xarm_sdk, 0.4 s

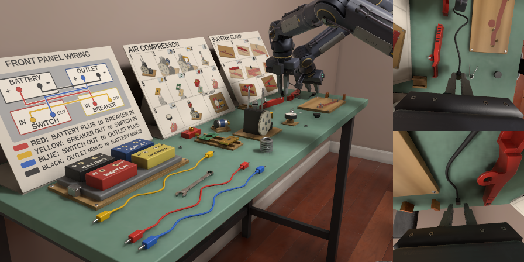R 572 -370 29, -3 -71 -71, 100 -3 -1, 25. L 588 -44 80, -1 -20 -98, -100 7 0, 11. Base. Camera 81 1311 374, 52 -80 -30, -84 -55 0
right.set_servo_cartesian([571.9, -369.9, 29.3, -179.4, 45.0, 88.5])
right.set_gripper_position(191)
left.set_servo_cartesian([587.8, -44.1, 79.6, -179.9, -11.5, -94.0])
left.set_gripper_position(84)
base.move(0.0, 0.0, 0.0)

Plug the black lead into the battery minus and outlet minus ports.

right.set_servo_cartesian([572.2, -372.8, 17.6, -179.6, 45.0, 88.1])
left.set_servo_cartesian([587.8, -43.8, 79.8, -179.9, -11.5, -94.1])
left.set_gripper_position(0)
